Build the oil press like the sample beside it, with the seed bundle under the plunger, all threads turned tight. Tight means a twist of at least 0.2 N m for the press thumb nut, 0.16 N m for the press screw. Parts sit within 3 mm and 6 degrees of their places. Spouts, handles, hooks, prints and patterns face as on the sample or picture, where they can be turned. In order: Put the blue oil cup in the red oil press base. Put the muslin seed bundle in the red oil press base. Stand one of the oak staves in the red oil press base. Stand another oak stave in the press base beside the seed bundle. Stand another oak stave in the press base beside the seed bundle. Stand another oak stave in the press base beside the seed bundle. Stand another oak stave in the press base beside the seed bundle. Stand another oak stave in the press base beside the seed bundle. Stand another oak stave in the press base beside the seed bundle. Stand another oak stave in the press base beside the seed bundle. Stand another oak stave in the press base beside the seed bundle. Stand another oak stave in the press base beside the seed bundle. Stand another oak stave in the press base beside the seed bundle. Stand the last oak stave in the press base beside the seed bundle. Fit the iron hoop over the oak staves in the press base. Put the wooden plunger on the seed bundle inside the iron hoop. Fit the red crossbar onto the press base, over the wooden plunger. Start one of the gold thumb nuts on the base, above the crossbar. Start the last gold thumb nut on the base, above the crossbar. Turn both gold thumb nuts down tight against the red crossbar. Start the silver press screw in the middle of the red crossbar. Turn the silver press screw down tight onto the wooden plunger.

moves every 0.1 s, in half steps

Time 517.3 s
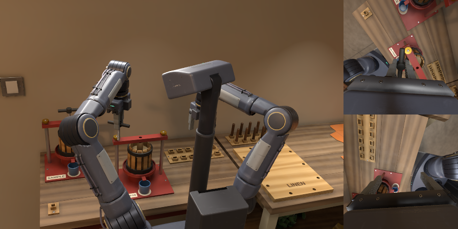C528 R542688559500600500557500418110e600638508 L461679551500600500530500595021e442642481

L598490566500454500500
L582500556500462500500
L553514534502476499500
L522526514502490499500
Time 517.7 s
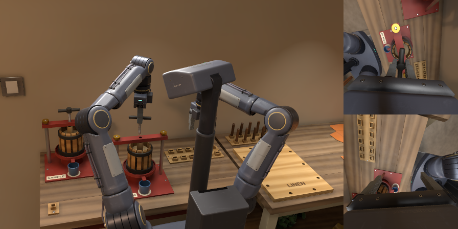C528 R542688559500600500557500418110e601638508 L481679565500600499499501600021e448645499

L504520502
hold
hold
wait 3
L498498497
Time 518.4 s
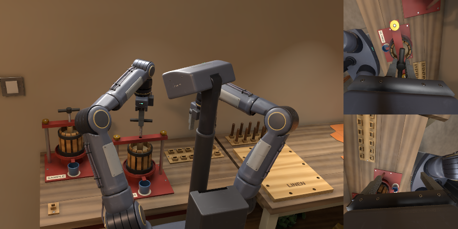C528 R542688559500600500557500418110e601638508 L482682566500600500497500600021e448645499

hold
hold
hold
L501502497
L501508497
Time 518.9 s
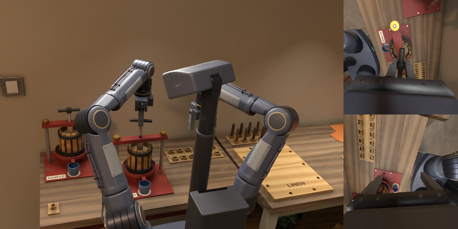C528 R542688559500600500557500418110e601638508 L482682566500600500497500600021e447645499

L501510497
L501510497
hold
hold
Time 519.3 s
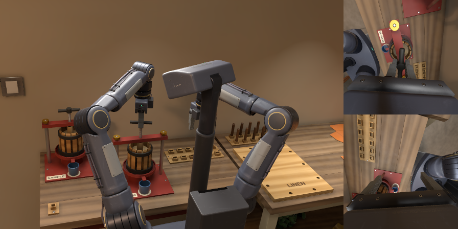C528 R542688559500600500557500418110e601638508 L482684566500600500497500600021e447645498

L501502497500548500500e488510508
L501502497500594500500
L501502497500612500500
L501502497500612500500e481516515
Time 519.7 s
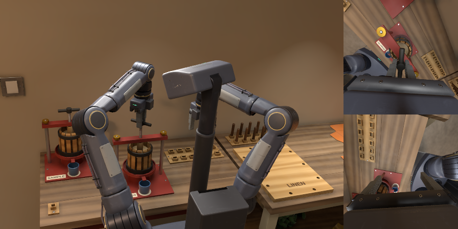C528 R542688559500600500557500418110e601638508 L482684566500600500550500587021e445647500

L501502497500614500500
L501502497500614500500
L501502497500614500500
L501502497500614500500
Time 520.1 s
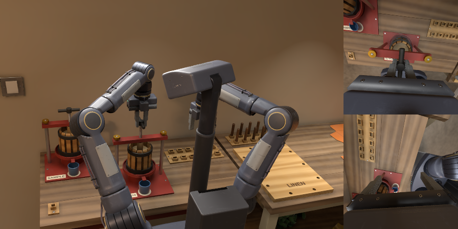C528 R542688559500600500557500418110e601638508 L482685566500600500598500522021e441650503

L501502497500616500500e495504503
L501502497500616500500
L501502497500614500500e502500499
L501502497500612500500
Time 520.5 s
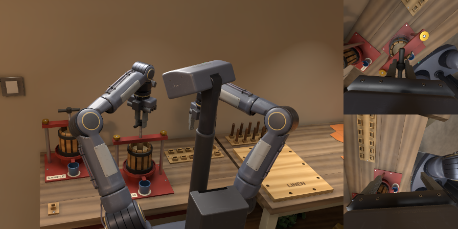C528 R542688559500600500557500418110e601638508 L482685566500600500580500440021e441651504

L501502497500612500500e500498500
L499502498500614500500e499498498
L499502498500612500500e500500500
L499502498500612500500e500500500
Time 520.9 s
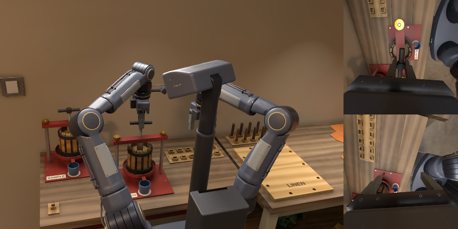C528 R542688559500600500557500418110e601638508 L482685566500600500508500400021e441651504

L499502498500612500500
L499502498500612500500e500500500
L499502498500612500500
L499502498500608500500e502500499
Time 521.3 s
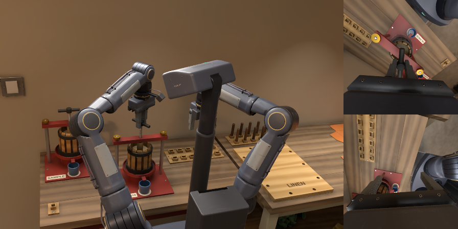C528 R542688559500600500557500418110e601638508 L482685566500600500431500427021e440651504

L499502498500590500500
L499502498500564500513
L499502498500536500500
hold
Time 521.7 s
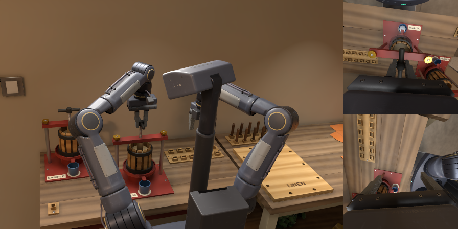C528 R542688559500600500557500418110e601638508 L482685566500600500405500469028e440652505

hold
L502496496
L502480496e512490497
L501464497e524482493
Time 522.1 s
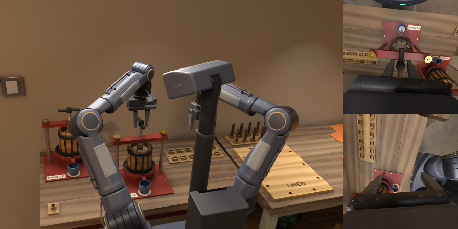C528 R542688559500600500557500418110e601638508 L482684566500600500405500470034e441651504

L494456499e527482494
L487460502500500500466e521488495
L470474506
L458494509
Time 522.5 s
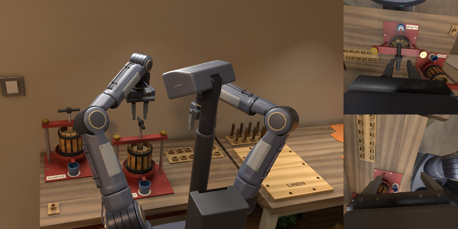C528 R542688559500600500557500418110e601638508 L480676566500600500405500470034e445649503

L464514508
L481526504
L492530498
L499528498
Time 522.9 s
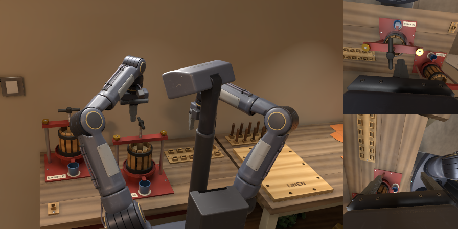C528 R542688559500600500557500418110e601638508 L473681568500600499405500470000e442649502

L501518497
hold
hold
hold
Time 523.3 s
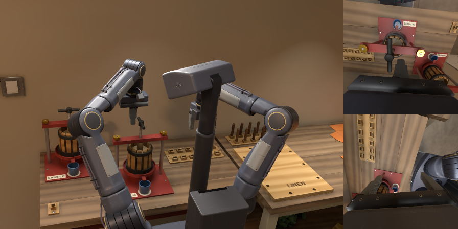C528 R542688559500600500557500418110e601638508 L473683568500600499405500470000e441649501

L506498513
L516498523
L535500530
L552500523
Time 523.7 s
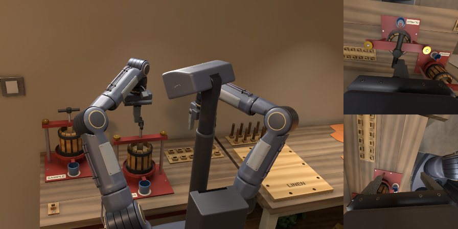C528 R542688559500600500557500418110e601638508 L478683573500600499405500470000e444651507

L561500504
L561500483
L547498458
L528498442
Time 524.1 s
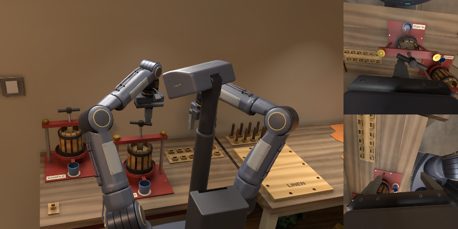C528 R542688559500600500557500418110e601638508 L489684568500600500405500470000e448650508

L502500436
L475500439
L455500458500500500500
L441500477
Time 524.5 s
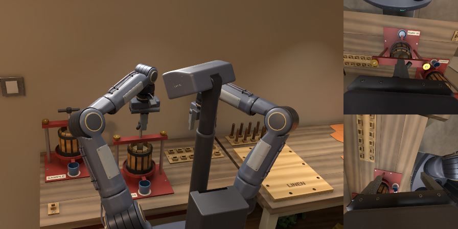C528 R542688559500600500557500418110e601638508 L483684558500600500405500470000e443646495

L438500506
L444500528
L465500548
L486500558
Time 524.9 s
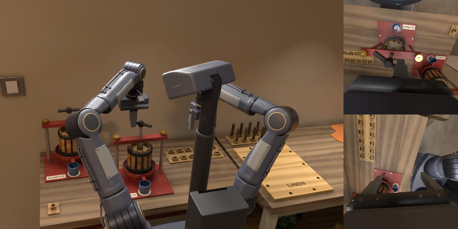C528 R542688559500600500557500418110e601638508 L474684563500600499405500470000e441647496

L516502559
L539500546
L556500525
L563500503
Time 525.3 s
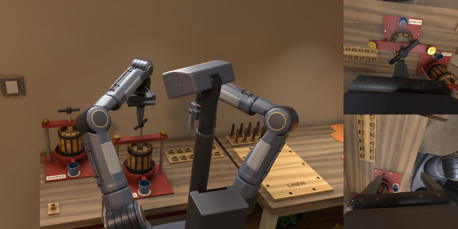C528 R542688559500600500557500418110e601638508 L482685574500600499405500470000e446651508

L559500477
L547500456
L523498441e484486462
L496498435
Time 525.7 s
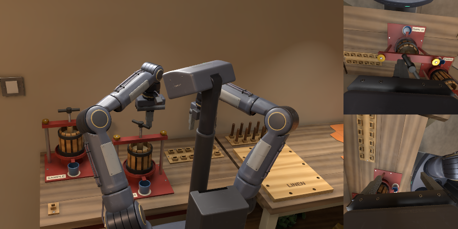C528 R542688559500600500557500418110e601638508 L490685566499600500405499470000e447648505

L469500444
L453500459
L440500483
L438500508
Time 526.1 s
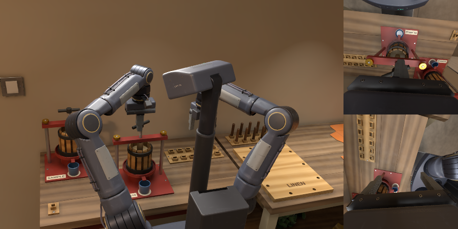C528 R542688559500600500557500418110e601638508 L481685558500600500405500470000e441646493

L450500534
L469500550
L493500558
L518500555
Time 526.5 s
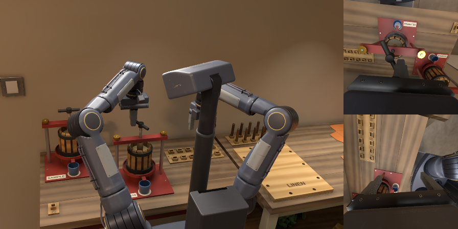C528 R542688559500600500557500418110e600638508 L474685567500600499405500470000e441649501

L542500544
L559500525
L561500497
L557500473
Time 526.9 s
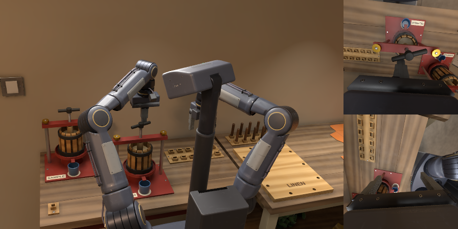C528 R542688559500600500557500418110e601638508 L484685573500600499405499470000e447651509

L541500450
L520500438
L492500438
L469500444
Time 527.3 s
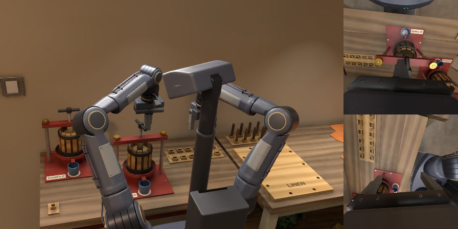C528 R542688559500600500557500418110e601638508 L488686561500600500405500470000e445647501

L449500465
L439498486
L441500513
L452500536
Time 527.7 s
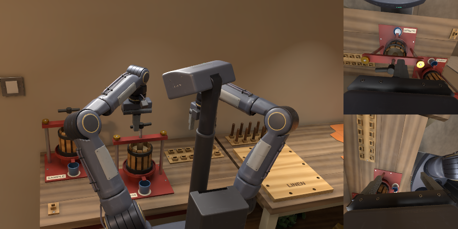C528 R542688559500600500557500418110e601638508 L476686560500600500405500470000e441646493

L471502554
L495500559
L524500554
L541500542
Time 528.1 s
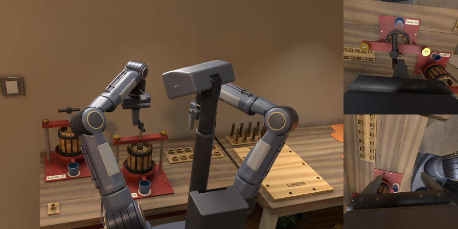C528 R542688559500600500557500418110e601638508 L477686572500600499405500470000e443650504

L530500523
hold
hold
L501498497
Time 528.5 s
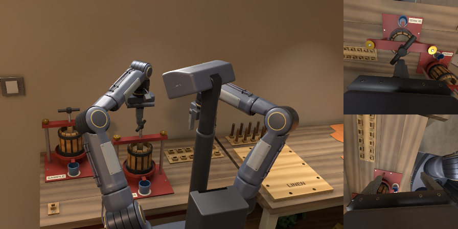C528 R542688559500600500557500418110e601638508 L479686574500600500405500470000e445651508

L505498497
L519500496e502504511
L535500495
L536500492
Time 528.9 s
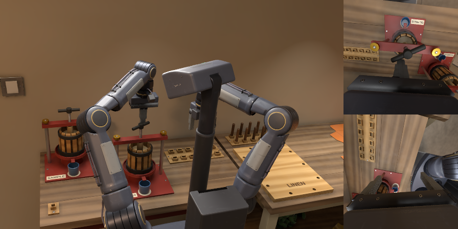C528 R542688559500600500557500418110e601638508 L484686574500600500405500470000e446652510

L529498490
L518498488
L512498489
L509498492
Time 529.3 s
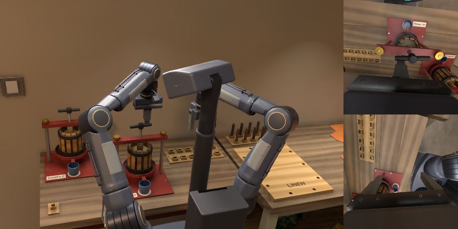C528 R542688559500600500557500418110e601638508 L487687572500600500405500470000e447651510

L509498492
hold
L503498493
hold
hold
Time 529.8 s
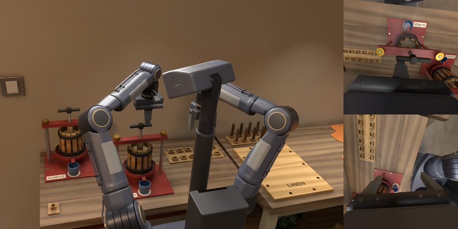C528 R542688559500600500557500418110e601638508 L488687572500600500405500470000e447651509

L501488497
L497474499
L494450499
L494432495500500500540e533488502
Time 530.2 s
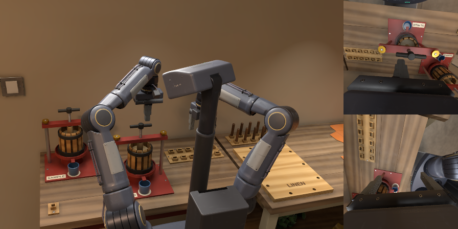C528 R542688559500600500557500418110e601638508 L487679572500600500405500470000e449650510

L494432473500500500540e533470470
L487442446500500500540e525456434
L480464421500500500540e501460412
L476480408500500500540
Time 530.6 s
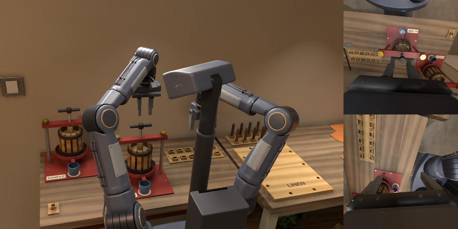C528 R542688559500600500557500418110e601638508 L485669562500600500405500470032e454643498

L473488404500500500540
L477488409500500500540
L482490428500500500540
L488494455500500500535
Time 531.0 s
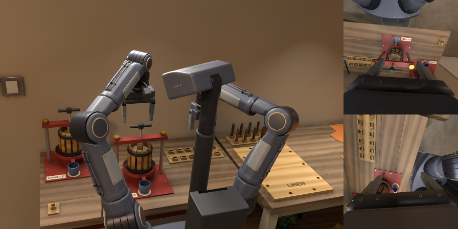C528 R542688559500600500557500418110e600638508 L480667543500600501405500470097e449639478

L494498477
L499498491
hold
hold
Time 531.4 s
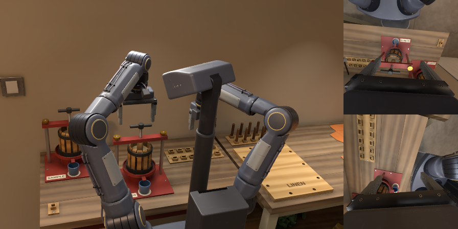C528 R542688559500600500557500418110e600638508 L479666541500600500405500470110e449639475

hold
hold
hold
hold
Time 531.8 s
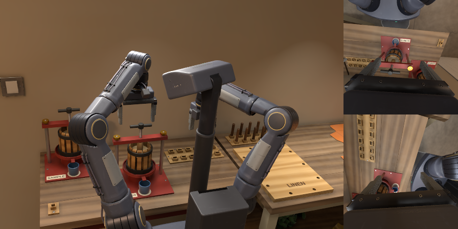C528 R542688559500600500557500418110e600638508 L479666541500600500405500470110e449639475

done
